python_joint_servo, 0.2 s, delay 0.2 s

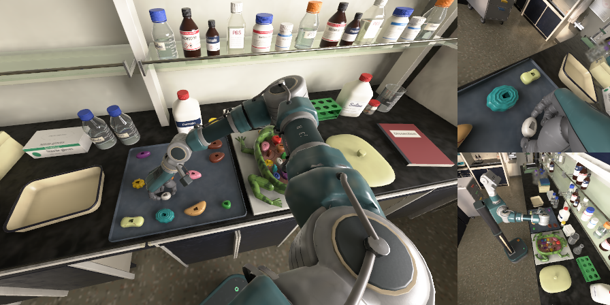R joints 86 44 -115 101 102 -30 -32, 488 -49 20, 1 0 -100, 22 98 0, 23, tips 15 21 124, 15 73 125, 6 43 74, -10 40 65, -21 39 59. Torso joints 684. Base. Head -38 49. Camera 115 -51 602, 51 -40 -76, -61 -79 0
arm.servo_j([1.507, 0.771, -2.004, 1.771, 1.775, -0.515, -0.563])
arm.gripper.move(0.023)
arm.move_thumb(0.015, 0.021, 0.124)
arm.move_index(0.015, 0.073, 0.125)
arm.move_middle(0.006, 0.043, 0.074)
arm.move_ring(-0.010, 0.040, 0.065)
arm.move_little(-0.021, 0.039, 0.059)
torso.move(0.684)
base.move(0.000, 0.000, 0.000)
head.move(-0.662, 0.861)

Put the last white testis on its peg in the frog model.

arm.gripper.move(0.004)
arm.move_thumb(0.015, 0.027, 0.124)
arm.move_index(0.015, 0.067, 0.125)
arm.move_middle(0.006, 0.043, 0.073)
head.move(-0.659, 0.861)
